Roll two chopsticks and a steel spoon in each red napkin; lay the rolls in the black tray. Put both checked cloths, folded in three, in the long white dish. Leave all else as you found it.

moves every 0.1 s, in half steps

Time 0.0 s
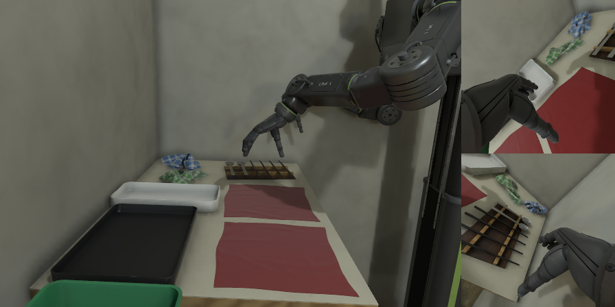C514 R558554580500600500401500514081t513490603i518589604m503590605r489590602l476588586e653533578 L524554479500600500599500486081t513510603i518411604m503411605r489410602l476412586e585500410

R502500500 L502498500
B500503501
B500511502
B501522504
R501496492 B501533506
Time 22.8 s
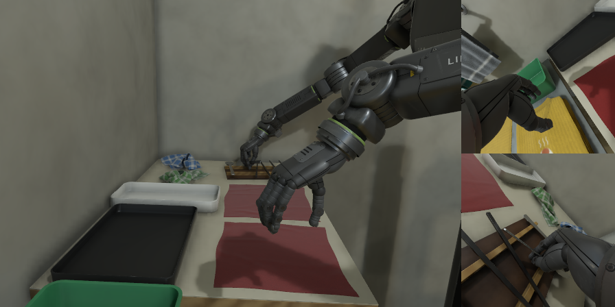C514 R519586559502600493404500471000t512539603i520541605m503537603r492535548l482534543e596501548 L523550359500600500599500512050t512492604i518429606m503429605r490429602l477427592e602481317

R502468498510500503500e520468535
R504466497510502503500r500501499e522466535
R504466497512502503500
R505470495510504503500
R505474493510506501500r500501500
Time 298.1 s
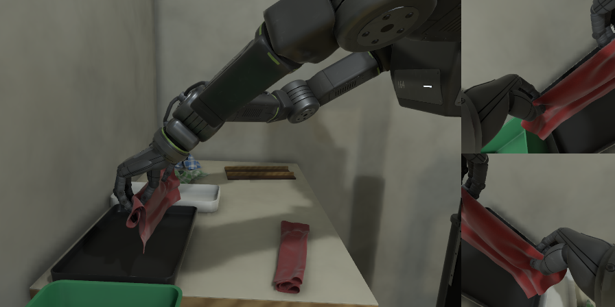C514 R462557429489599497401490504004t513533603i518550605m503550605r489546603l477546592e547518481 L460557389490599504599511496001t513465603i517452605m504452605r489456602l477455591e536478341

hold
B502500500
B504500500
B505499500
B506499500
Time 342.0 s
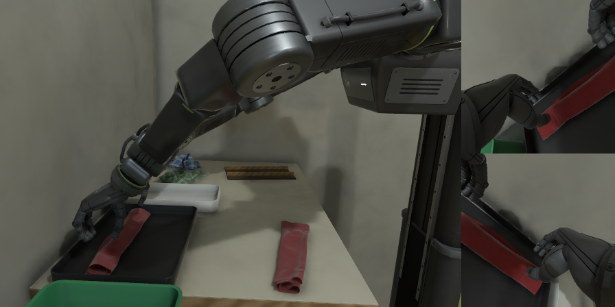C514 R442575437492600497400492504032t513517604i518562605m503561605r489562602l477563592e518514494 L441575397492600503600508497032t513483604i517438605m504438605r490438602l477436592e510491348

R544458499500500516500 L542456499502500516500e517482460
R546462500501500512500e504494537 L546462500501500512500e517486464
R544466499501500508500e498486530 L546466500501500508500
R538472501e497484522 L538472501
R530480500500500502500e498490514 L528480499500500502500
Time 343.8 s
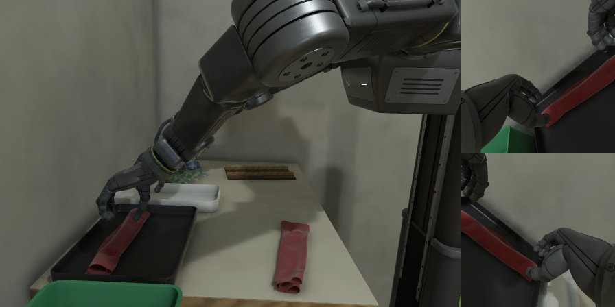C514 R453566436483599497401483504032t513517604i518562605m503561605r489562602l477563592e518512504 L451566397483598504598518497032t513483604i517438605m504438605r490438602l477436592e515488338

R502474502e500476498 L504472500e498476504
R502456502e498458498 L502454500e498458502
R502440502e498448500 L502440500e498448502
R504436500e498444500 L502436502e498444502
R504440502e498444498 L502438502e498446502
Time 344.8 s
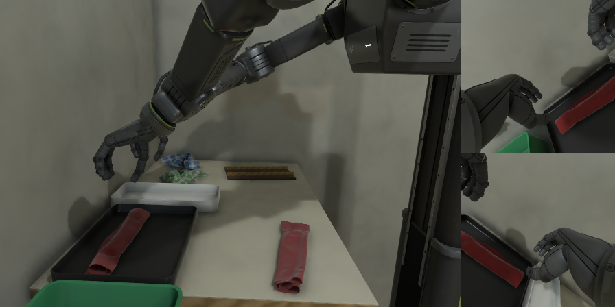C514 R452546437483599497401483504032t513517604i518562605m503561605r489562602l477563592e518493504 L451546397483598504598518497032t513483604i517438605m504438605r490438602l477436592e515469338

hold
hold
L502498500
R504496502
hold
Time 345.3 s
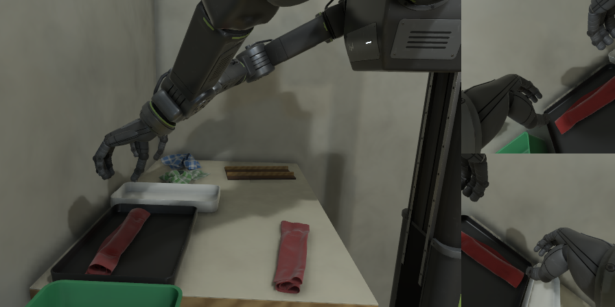C514 R452546437483599497401483504032t513517604i518562605m503561605r489562602l477563592e518492504 L451546397483598504598518497032t513483604i517438605m504438605r490438602l477436592e515468338

Re504508499
R502498500e515528494
Re528550489
Re536562484
Re541566479
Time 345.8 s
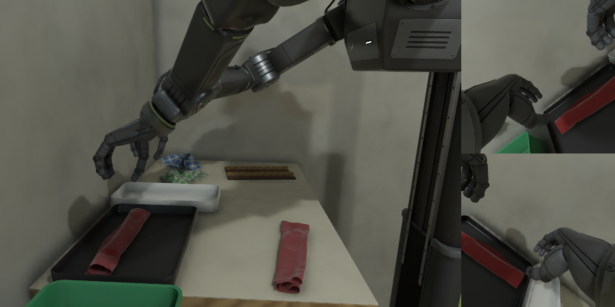C514 R452546436483599497401483504032t513517604i518562605m503561605r489562602l477563592e522499502 L451546397483598504598517497032t513483604i517438605m504438605r490438602l477436592e515468338

R510500503t500494500i500505500m500506500r500506500l500506500e539558481 L508498501t500506500i500495500m500494500r500494500l500495500
R520502502500502502500t500488500i500511500m500511500r500512500l500511500e531542490 L518502500t500511500i500489500m500489500r500489500l500489500
R534506500500504502500t500487500i500512500m500513500r500513500l500512499 L532506498500502500500t500512500i500488500m500488500r500488500l501491500
R553510498 L549510498500504500500l501495500
R569514494500506502500 L565514496500506500500
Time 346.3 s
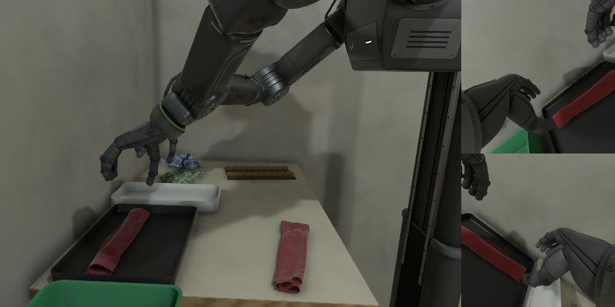C514 R458547436483598497402483506057t513505604i518574605m503575605r489575602l477575592e529508501 L457548396483598504598518496056t513495604i517426605m504426605r490426602l477426592e517469336

R588520493500506502500 L581518494500506500500
R598524488500506500500e567562492 L590524493500506500500l500499500e528516471
R600526490500506500500e620600458 L590524493500506500500l500498500e525516473
R595526494500508500500e647608437 L587526495500506500500l500498499e525516477
R597530500500508500500e651590438 L590528493500506500500
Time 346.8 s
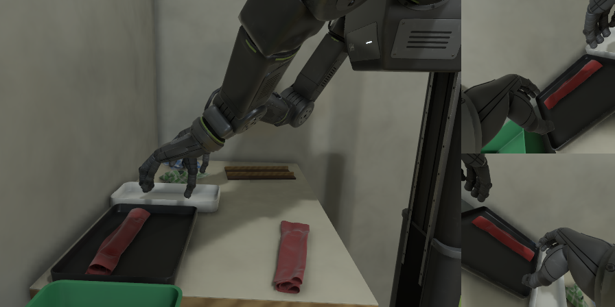C514 R478552434482598498402482510059t513504604i518575605m503575605r489575602l477575592e547523498 L475553395482598505598518491058t513496604i517426605m504426605r490425602l477426592e523472330

R601532498502508500500e635562452 L594532493500508498500
R605536495502508500500e619542468 L597534494500508498500
R606536493e614530474 L597536494l499497499
R606538491500506500500e625522467 L599538494498506498500
R608538491498506498500e638514459 L597538494498506498500e543542479
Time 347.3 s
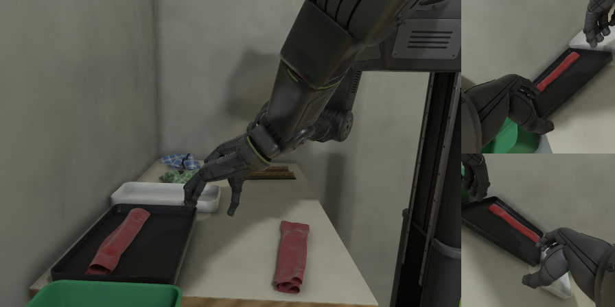C514 R500560433482598499403482515059t513504604i518575605m503575605r489575602l477575592e574533490 L495560393484599506598517486058t513496604i517426605m504426605r490425602l477426592e529478325

R608540491499506496500e634504458 L597540494499506496500
R606542491501506494500 L597542494499506494500e549544482
R604546493501506492500 L595544494499504492500e546542486
R600548492499504492500 L594548493499504490500
R597554494497502490500 L589552495497504490500
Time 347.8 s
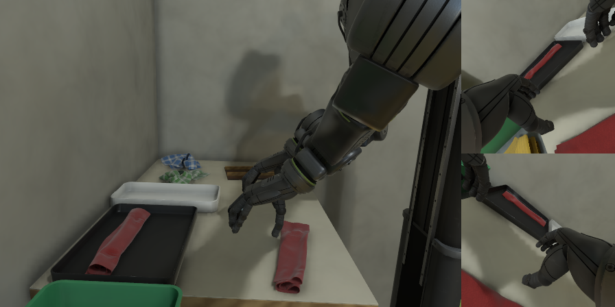C514 R522570430487599499403487519059t513504604i518575605m503575605r489575602l477575592e598533486 L515570391489599506598512483058t513496604i517426605m504426605r490425602l477426592e539487322

R593556495497502488500 L585554494497502488500e536538498
R581556496498500486500 L575552497498502486500e532536502
R567552498498500486500 L563550498498502486500
R550544500498500486500 L545540497497500488500
R534534500497500488500 L532532500497500490500
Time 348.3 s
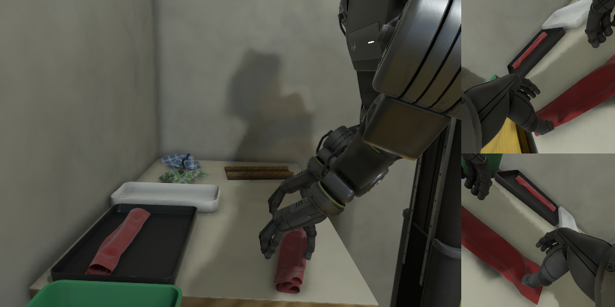C514 R537581429496600497402497519059t513504604i518575605m503575605r489575602l477575592e607531487 L529581390498600504598503481058t513496604i517426605m504426605r490425602l477426592e545494322

R520522500 L518520500
hold
L504502500500500498500
hold
L502498502
hold
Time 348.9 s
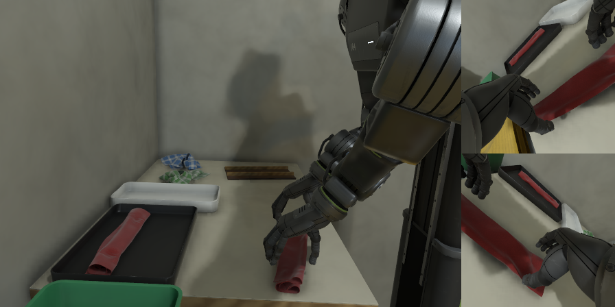C514 R539583429499600497402499519059t513504604i518575605m503575605r489575602l477575592e608531487 L531583390501600504598500481058t513496604i517426605m504426605r490425602l477426592e545496323

hold
hold
R500500502 L500500502
hold
hold
L500498502
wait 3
R502502502 L502502502
R502506502 L502506502
R502510502 L502510502
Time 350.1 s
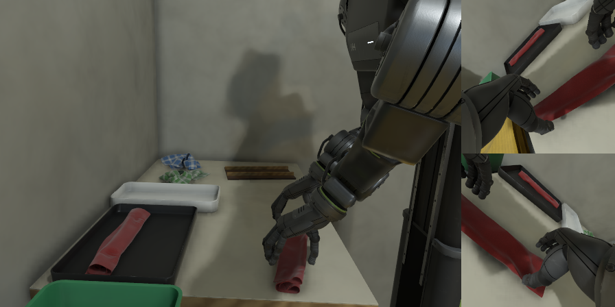C514 R539583429499600497402499519059t513504604i518575605m503575605r489575602l477575592e607531487 L531583390501600504598500481058t513496604i517426605m504426605r490425602l477426592e545496323

R502512502498500500500 L502512502
R502512502 L502512502
R502512502 L502514502
R502512502500500498500 L502514502
R502512502 L502514502498502500500
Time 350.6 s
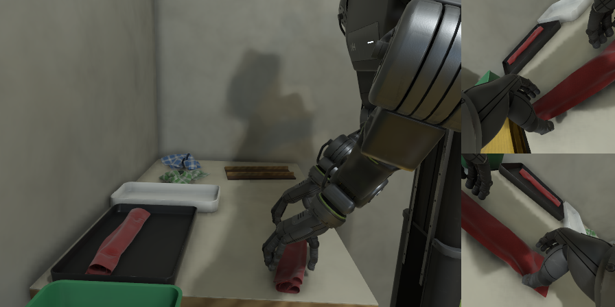C514 R539586429499600496402500519059t513504604i518575605m503575605r489575602l477575592e607531487 L531586390501600504598500481058t513496604i517426605m504426605r490425602l477426592e545497324

R504512500 L500514502
R504512500 L500514502
R504512500 L500512502
R502510502 L502510502
R502506502
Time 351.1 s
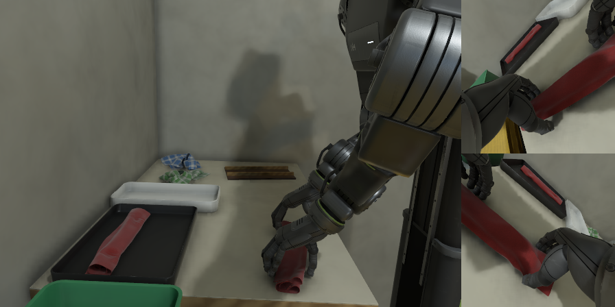C514 R539589429500600497402501519059t513504604i518575605m503575605r489575602l477575592e607531487 L531589390501600503598500481058t513496604i517426605m504426605r490425602l477426592e545499325

hold
hold
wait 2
Rt500503500i500498500m500499500r500499500l500501500 Lt500498500i500502500m500501500r500501500l500499500
Rt500504500r500495500l500497500 Lt500496500r500502500
Rt500509500i500495500m500498500r500493500l500495500 Lt500491500i500505500m500502500
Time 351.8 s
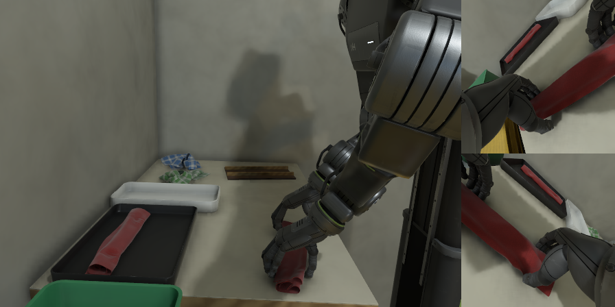C514 R539589429500600497402501519055t513506604i518573605m503575605r489573602l477573592e607531487 L531589390501600503598500481054t513494604i517427605m504426605r490426602l477425592e545499325

Rt501514500i500493500m500496500 Lt500499500i500501500l499498499
Rm500496500r500495500l500497500 Lt500499500i500501500l499500500
R500500502t501512499i500493500m500494500r500496500l500497500 Lt500499500i500501500r500505500l500505500
Rt500506499m500495500r500494500l500495500 Lt500493500i500504500m500501500r500507500l500506500
Rt499502500m500495500r500494500l500494500 Lt501489499i500507500m500503500
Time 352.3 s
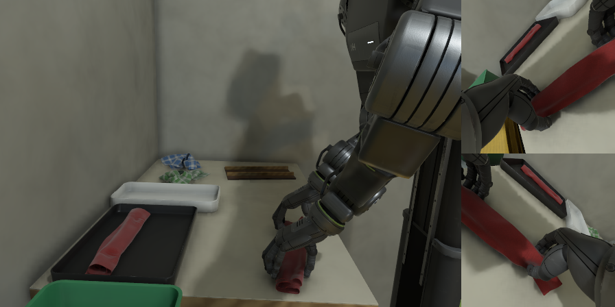C514 R539589429500600497402501519032t514522604i518564605m503568605r489565602l477566592e607531487 L531589390501600503598500481046t513488604i517431605m504428605r490432602l477432593e545499325

Ri500497500r500494500l500494500 Lt501488499i500507500r500504500l500502499
Rt499498500i500498500m500498500r500497500l500497500 Lt501488499i500507500m500505500r500504500l500502499
Rt500495500i500501500m500500501r500502500l500502500 Lt500493499i500505500m500505500r500505500l500504499
Rt500492500i500504500m500501500r500506500l500506500 Lt499498500r500505500l500505500
Rt500492501m500502500r500506500l500507500 Li500502500m500504500r500505500l500505500
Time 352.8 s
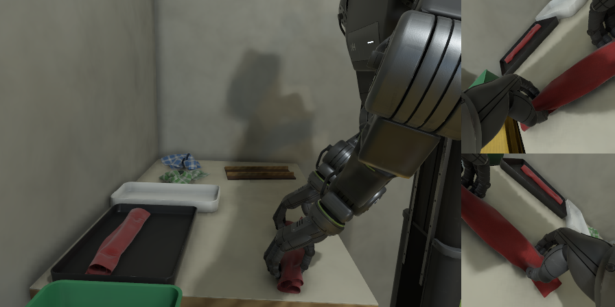C514 R539589429500600497402501519038t513515604i518565605m503566605r489565602l477566592e607531487 L531589390501600503598500481027t513476603i517439605m504434605r490439602l477437592e545499325

Ri500503500 Lt499502501r500504500l500504500
Rt500500501i500499500m500499500r501500500l500501500 Lt500502501r500503500l500503500
Rt500505500r500495500l500494500 Lt500503501r500501500l500501500
Rt501511499i500496500m500497500r500494500 Lt500505500i500498500r500497500l500497500
Rt501514497i500493499m500497499l500494500 Lt500507500i500496500m500499500r500494500l500494500
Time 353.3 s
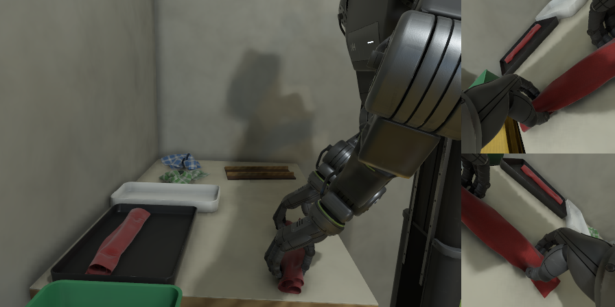C514 R539589429500600497402501519033t513518604i518564605m503565605r489562602l477564592e607531487 L531589390501600503598500481030t513480604i517439605m504436605r490440602l477439592e545499325

Rt500510498m500497499r500496500l500496500 Lt500507500i500496500r500494500l500494500
Rt500504500i500497500m500497500r500496500l500497500 Ll500496500
Rt500499500l500497500 Lt500499500i501500500r500501500l500499500
Rt500498501l500499500 Lt500496500i500501500r500504500l500504500
R500500502t500496500i500501500r500502500l500501500 Lt500491499i500504500m500502500r500505500l500505500
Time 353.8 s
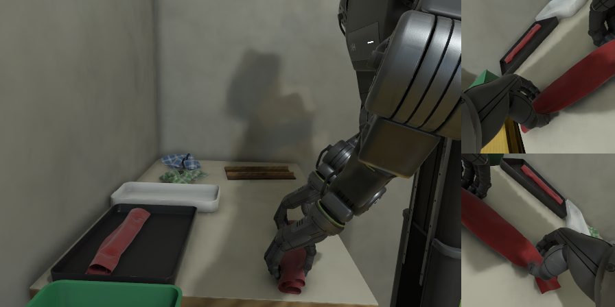C514 R539589429500600497402501519025t513523604i518560605m503562605r489558602l477560592e607531487 L531589390501600503598500481034t513483604i518437605m504435605r490438602l477436592e545499325

Rt500494501i500502500r500504500l500504500 Lt501487498i500506500m500503500
Rt500496501i500501500r500502500l500502500 Lt501487497i500507499m500504499r500503500l500503500
Rt500501500i500499500r500497500l500497500 Lt501490498i500506499m500504499r500503500l500503500
Rt500508499i500496500m500498500r500495500 Li500505499m500504500r500504500l500504500
Rt501513497i500494499m500497499 Lt500499500i500502500l500504500
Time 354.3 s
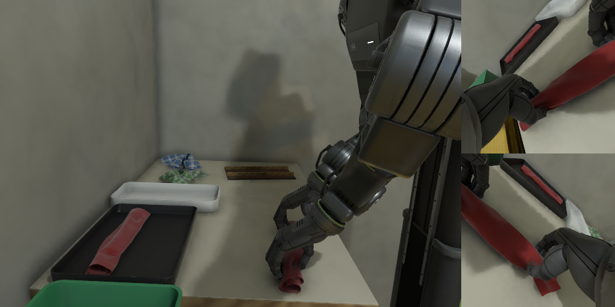C514 R539589429500600497402501519027t513521604i518560605m503561605r489558602l477559592e606531487 L531589390501600503598500481015t514470602i518444604m504440604r490443602l477441592e545499325

Rt501512497i499494499m500497499l500498500 Lt499502501i500501500r500503500
Rt501510497i499494499m500496499r500498500l500498500 Lt500498500i500503500m500503500r500503500l500503500
hold
Rr500498500l500498500 Lt500494498i500504499m500503499r500502500l500502500
R500500502t501504499i500496499m500498500r500498500l500498500 Lt500493498i500504499m500503499r500503500l500502500
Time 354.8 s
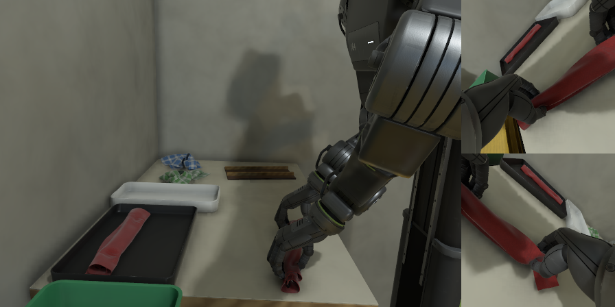C514 R539589429500600497402501519010t513533601i517554604m503556604r489555602l477556592e606531487 L531589390501600503598500481010t513468602i518447604m504445604r490446602l477445592e545499325

Rr500498500l500498500 Ll500502500
Rt500503500m500498500l500498500
Rr500498500 Lt501495499i500503500m500502500l500502500
R500498502t500503500i500497500l500498500 Lr500502500
Rt500504499i500496499m500498500r500498500
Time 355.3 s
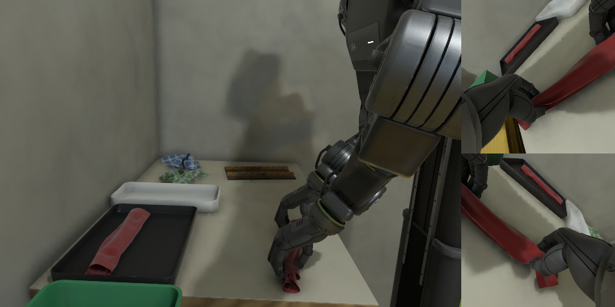C514 R538589429500600497402501519007t513534602i517553604m503555604r489552603l476554592e606531487 L531589390501600503598500480007t513467602i518449605m504447604r490448603l477447592e545499325

Lt500500501i500501500r500503499l500502500
Rt501505499i500495499m500497500r500498500l500498500
Lt500499500l500502500
Rr500498499 Lt500496498i499502499m500501500r500503500l500502500
Rt501506498i500495499r500497499l500499500 Lt501494498i499503499
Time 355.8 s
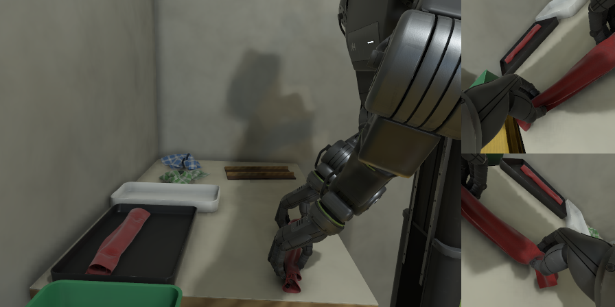C514 R538589429500600497402501519006t513534603i517552605m503553605r489551603l476551592e606531487 L531589390501600503598500480008t513469603i517449604m504448604r490450602l476449592e545499325

Rm500497500l500499500 Lt501493498i500504499m500502500
Rm500497499 Lt500496499i500502500m500501500
Rt500507497i500494498r501497500l501499500 Lt500497499i500501500
Rm500497499
Rl500499500
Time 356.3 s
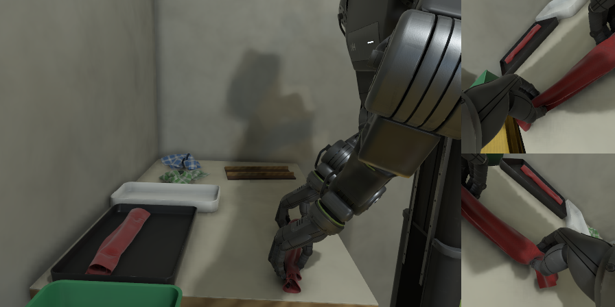C514 R538589429500600497402501519006t513534602i518551605m503552605r490550603l477550592e606531487 L531589390501600503598500480008t513469603i517450604m504448604r489450603l476449592e545499325

hold
L502500500
R500494500 L502494500500498500500t501495499i500502500
R500486500500498502500 L502488500502498500500t501494498i500503499e496492498
R498478500500498504500 L500478500502496502500t501493498m500501500
R496472501499496506500 L498472500503496506500t501491498i500504499m500502500l500502499
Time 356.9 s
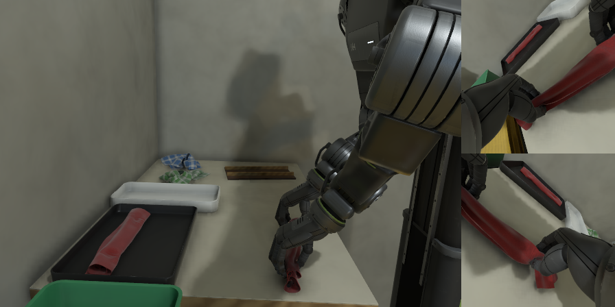C514 R538587429499600497402500519005t513534602i518551605m503552605r490550603l476549592e606531487 L531588390501600503598500481006t513468603i517451604m504449604r490451603l476449592e545498325

R490468503501496510500 L494468501503494510500t501491497
R483468504502496514500 L490468503502494514500r500502500
R473472505504496521500e488504513 L481472506504494519500t501491497i500504499m500502500r500503500l501503500
R465476506503496523500 L473476507503494523500
R461482507503496525500 L465480508503494525500e516512500
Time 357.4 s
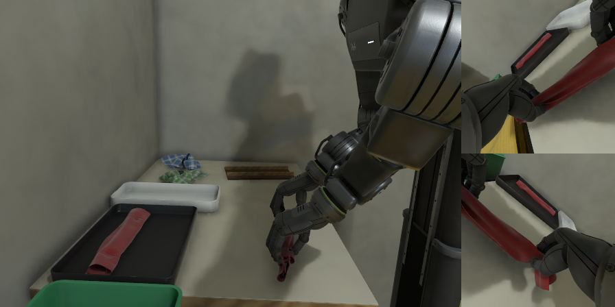C514 R533581430488599498402489515005t513534602i518551605m503552605r490549603l476549592e605531489 L527581390490599506598511485001t513466603i518452604m504451604r489452603l477450592e546497323

R459484507503496525500 L463484508503494525500i500504499
R459488507503498525500t501507498 L465490508503494525500t501491497r500502499
R461492507503498525500 L467492506503494525500m500501500e513520508
R465496508503498525500 L469496506503496525500e519524506
R469498506503498525500 L471498507503496525500i499504498m500501499r500502499e526526505
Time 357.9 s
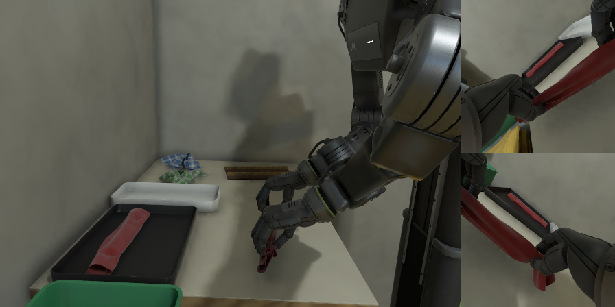C514 R524579431471596500405471513005t513534603i518551605m503552605r490549603l476549592e601532491 L519579392472596507595528489001t512466603i518453604m504452604r489453603l477450592e549501324

R471500507503498525500t501508497r500498499 L475500507503496525500m500501499e527528507
R471500507501498524500 L477500505503494525500t502490497e529528510
R473502507501498522500 L477500505503494525500i500504499e531528512
R473500507501498524500 L477500505503496525500e531528514
R473502505503498525500m500497499 L477502505503496525500t502490496e529528514
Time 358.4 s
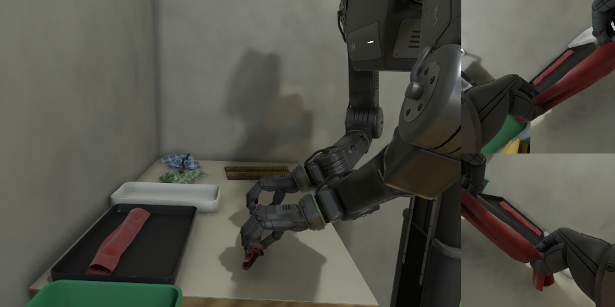C514 R517579432455589501411455511005t514534603i518551605m503552605r490548602l476549592e597533492 L512579393456589508589545493001t512466603i517453604m504452604r489453603l477450593e555507326

R475504505503498525500 L479504506503496525500m500501500r500502500e528530516
R475504505503498525500 L481504506503496525500e530532518
R477504505501498524500 L481504506501496524500e530530520
R479506506501498524500 L481504504501496524500e529530524
R479506506501498522500 L483506504501496524500e527530525
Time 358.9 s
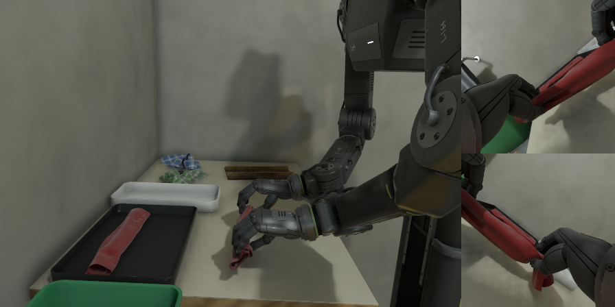C514 R511580433439579502421439509005t514534603i518551605m503552605r490548602l476549592e592534492 L507580393440580508580560495000t512466603i517453604m504453604r489454603l477450593e561513330

R481508504501498522500 L485506504503496523500e523528525
R485508504502500520500 L487508504502496520500e519526525
R490506503502500518500 L489506505502496518500e515522524
R492504503500500514500 L492506503502498516500e515518522
R494504501501498512500 L494504503503498512500e514516518
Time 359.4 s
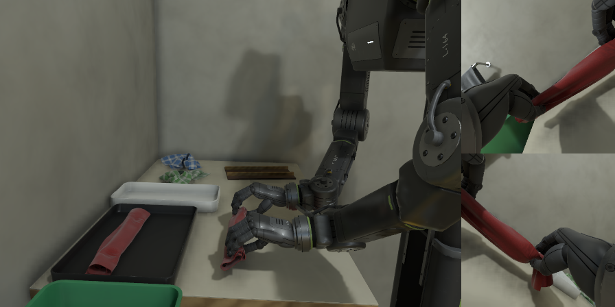C514 R507581433428570503430429508005t514534603i518551605m503552605r490548602l476549592e587534490 L504581394429570508570571498000t512466603i517453604m504453604r489454603l477450593e565518335

R496504501 L498504502501498508500
R498502502500500504500 L500502502
hold
hold
hold
R504502502500500502500 L502500502500500502500
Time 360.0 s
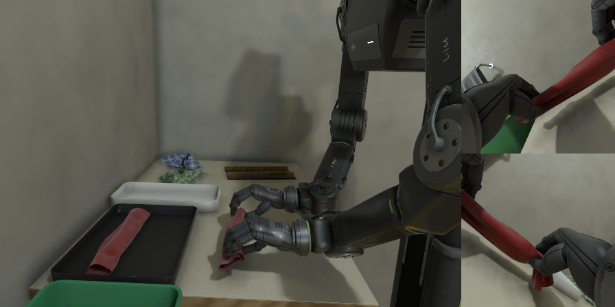C514 R506581433426567502433426507005t514534603i518551604m503552605r490547602l476549592e586534490 L503582394427567508568574498000t512466603i517453604m504453604r489454603l477450593e567519337

R504506502501500504500 L502504502500500504500e513508508
R504510502501500506500 L504508502501500506500e517512512
R506512503501502508500 L506510501501498508500e518512514
R506514501501502508500 L506510501501498508500e514512516
R508512501 L508510501e512510514
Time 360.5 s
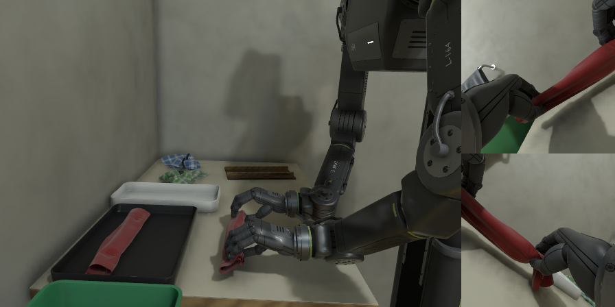C514 R506584434423564503436423507005t514534603i518551605m503552605r490547602l476549592e585534488 L504583394424564508564577499000t512466603i517453604m504453604r489454603l477449593e569521339

R510510499500500504500 L510510501499500506500e513508512
R512508499500500504500 L512508501e511508509
R514508500500500504500 L514508500501500504500e513506508
R514508500 L514506500e515506508
R514506500500500502500 L514504500e515504506
